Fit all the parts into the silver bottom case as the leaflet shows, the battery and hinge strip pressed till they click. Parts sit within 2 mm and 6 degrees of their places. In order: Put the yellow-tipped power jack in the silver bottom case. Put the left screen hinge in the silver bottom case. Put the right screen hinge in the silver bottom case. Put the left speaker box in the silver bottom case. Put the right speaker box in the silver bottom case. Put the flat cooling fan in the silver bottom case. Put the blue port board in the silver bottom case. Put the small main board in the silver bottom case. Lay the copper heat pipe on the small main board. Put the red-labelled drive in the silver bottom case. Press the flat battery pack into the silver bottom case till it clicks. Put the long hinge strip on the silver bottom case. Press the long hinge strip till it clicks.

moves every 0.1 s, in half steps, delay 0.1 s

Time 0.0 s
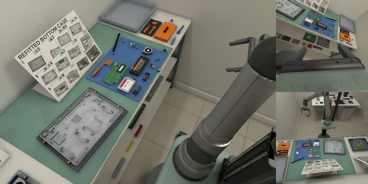C554 R601649404432560541519460590110e578576327

hold
B500496500
B500486500
B500472500
B500459500
B500449500
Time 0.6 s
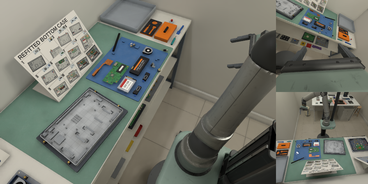C554 R606649413432560541519460590110e583576336

B500443500
B500440500
B500441499
B501446499
B501455500
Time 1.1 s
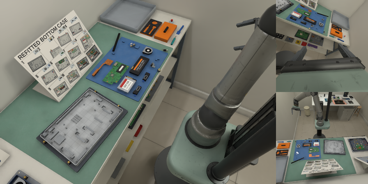C554 R622649444432560541520460590110e598576365

B499465500
B500478500
B501492500
hold
hold
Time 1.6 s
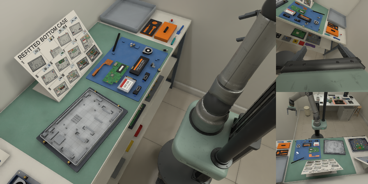C554 R625649451432560541519460590110e602576374

hold
hold
hold
hold
R500482500500500500460
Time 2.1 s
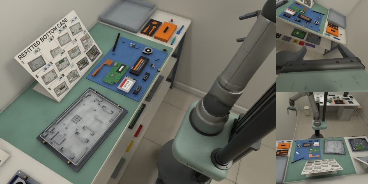C554 R625649451432560541520460590110e602576374

R498462500500500500460
R488438498500498500460
R474420498500494500500
R448422498500488502500
R424436496499484504500
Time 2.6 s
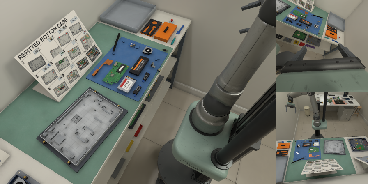C554 R617630451429560537514461591072e596574369

R408466495497482504460
R398496494498480502460
R396520493500478502483
R400534494499478504500
R406544495497480504500
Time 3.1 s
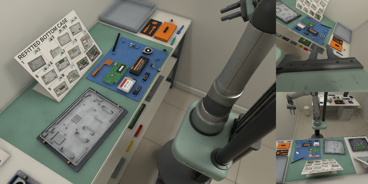C554 R592632449423559523499462593029e589573363

R410552495498482502500
R412560494498482502500
R416564494498482502500
R420568495500484502500
R424572494500484502500
